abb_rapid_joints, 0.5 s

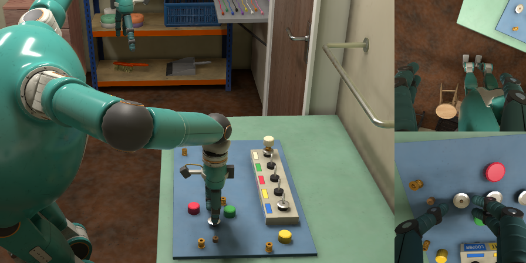R joints 85 101 -83 120 -89 65 147, 389 -396 55, 0 0 -100, 31 95 0, 37, tips 0 -28 145, 12 26 147, -12 26 147. L joints 127 86 -69 130 -55 98 -14, 323 207 313, 0 0 -100, 0 -100 0, 126, tips 0 75 145, 12 -74 147, -12 -74 147. Torso joints 429. Base. Camera -6 -1393 880, 29 82 -49, 94 -33 0
T_ROB_R: MoveAbsJ [84.7,100.8,-83.3,119.6,-88.6,65.4,146.7], vmax, fine, tool0;
T_ROB_R: g_MoveTo 36.7;
T_ROB_R: Set_thumb [0.0,-27.5,145.3];
T_ROB_R: Set_index [11.5,26.3,147.1];
T_ROB_R: Set_middle [-11.5,26.3,147.0];
T_ROB_L: MoveAbsJ [126.7,86.5,-68.6,130.3,-54.7,97.6,-14.2], vmax, fine, tool0;
T_ROB_L: g_MoveTo 126.1;
T_ROB_L: Set_thumb [0.0,75.1,145.4];
T_ROB_L: Set_index [11.5,-74.1,146.5];
T_ROB_L: Set_middle [-11.5,-74.1,146.5];
Set_torso [429.0];
Set_base [0.0,0.0,0.0];

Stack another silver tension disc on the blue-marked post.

T_ROB_R: MoveAbsJ [83.7,100.0,-83.8,119.2,-89.5,64.3,147.0], vmax, fine, tool0;
T_ROB_R: g_MoveTo 36.3;
T_ROB_R: Set_thumb [0.0,-27.8,145.0];
T_ROB_R: Set_index [11.5,26.5,147.3];
T_ROB_R: Set_middle [-11.5,26.5,147.2];
